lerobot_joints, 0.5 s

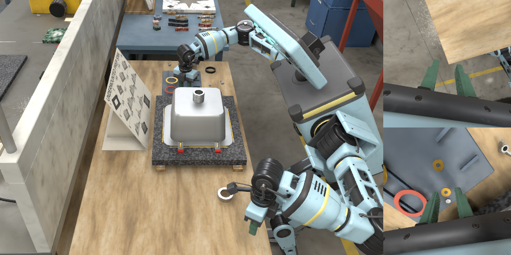R joints 133 61 -114 84 -83 76 141, 549 -450 33, -1 0 -100, -87 50 1, 29. L joints 148 92 -95 116 98 -108 -6, 371 486 190, 0 0 -100, -53 -85 0, 31. Torso joints 319. Base. Camera 608 1119 1076, -5 -77 -63, -100 4 3
{"right_j1.pos": 133.2, "right_j2.pos": 61.3, "right_j3.pos": -113.8, "right_j4.pos": 84.5, "right_j5.pos": -83.3, "right_j6.pos": 76.2, "right_j7.pos": 141.2, "right_grip.pos": 27, "left_j1.pos": 147.7, "left_j2.pos": 92.0, "left_j3.pos": -94.7, "left_j4.pos": 116.4, "left_j5.pos": 98.5, "left_j6.pos": -108.1, "left_j7.pos": -6.0, "left_grip.pos": 28, "t1.pos": 319.0, "forward.pos": 0.0, "left.pos": 0.0, "turn_left.pos": 0.0}

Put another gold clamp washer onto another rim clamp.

{"right_j1.pos": 132.1, "right_j2.pos": 60.8, "right_j3.pos": -114.0, "right_j4.pos": 84.4, "right_j5.pos": -84.2, "right_j6.pos": 74.8, "right_j7.pos": 141.9, "right_grip.pos": 27, "left_j1.pos": 147.7, "left_j2.pos": 92.0, "left_j3.pos": -94.7, "left_j4.pos": 116.4, "left_j5.pos": 98.5, "left_j6.pos": -108.1, "left_j7.pos": -6.0, "left_grip.pos": 28, "t1.pos": 319.0, "forward.pos": 0.1, "left.pos": -0.1, "turn_left.pos": 0.0}
